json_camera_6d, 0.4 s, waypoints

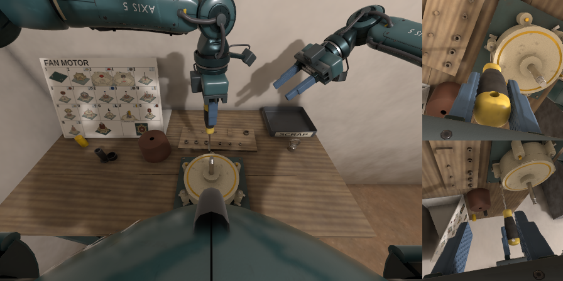R 205 -144 441, -72 59 36, 26 72 -65, 52. L 0 -66 408, -2 67 74, 16 73 -66, 32. Base. Head 0 49. Camera 491, 0 -66 -75
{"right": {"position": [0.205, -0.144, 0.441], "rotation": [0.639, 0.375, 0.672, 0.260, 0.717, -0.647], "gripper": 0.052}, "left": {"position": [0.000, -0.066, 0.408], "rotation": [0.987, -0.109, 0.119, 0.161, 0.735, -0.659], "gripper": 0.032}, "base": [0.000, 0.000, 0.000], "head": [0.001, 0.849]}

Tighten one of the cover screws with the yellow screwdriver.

{"right": {"position": [0.205, -0.144, 0.441], "rotation": [0.639, 0.375, 0.672, 0.260, 0.717, -0.647], "gripper": 0.052}, "left": {"position": [0.000, -0.068, 0.408], "rotation": [0.435, -0.667, 0.606, 0.901, 0.324, -0.290], "gripper": 0.000}, "base": [0.000, 0.000, 0.000], "head": [0.002, 0.849]}
